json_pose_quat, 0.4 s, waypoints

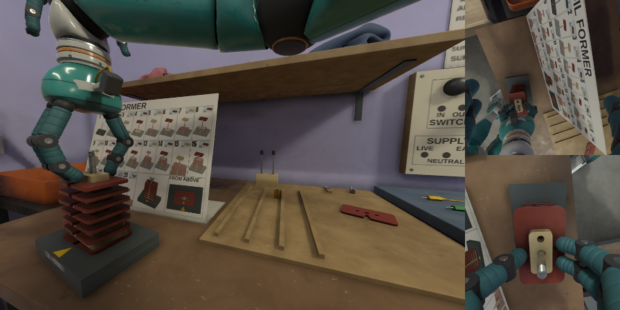R 435 200 138, -4 1 -100, -87 48 4, 30, tips 0 -25 146, 12 22 146, -12 22 147. L 563 292 400, 14 -5 -99, 75 -64 14, 126, tips 0 75 145, 12 -74 147, -12 -74 147. Base. Head -3 6. Camera 183 -5 182, 99 -6 -10, -6 -100 0
{"right": {"position": [0.435, 0.200, 0.138], "rotation": [0.015, 0.508, -0.861, -0.014], "gripper": 0.030, "thumb": [0.000, -0.025, 0.146], "index": [0.012, 0.022, 0.146], "middle": [-0.012, 0.022, 0.147]}, "left": {"position": [0.563, 0.292, 0.400], "rotation": [0.053, 0.904, 0.420, 0.054], "gripper": 0.126, "thumb": [0.000, 0.075, 0.145], "index": [0.012, -0.074, 0.147], "middle": [-0.012, -0.074, 0.147]}, "base": [0.000, 0.000, 0.000], "head": [-0.060, 0.098]}

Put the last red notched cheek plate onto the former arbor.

{"right": {"position": [0.435, 0.200, 0.141], "gripper": 0.033, "thumb": [0.000, -0.026, 0.146], "index": [0.012, 0.024, 0.146], "middle": [-0.012, 0.024, 0.147]}, "head": [-0.061, 0.100]}
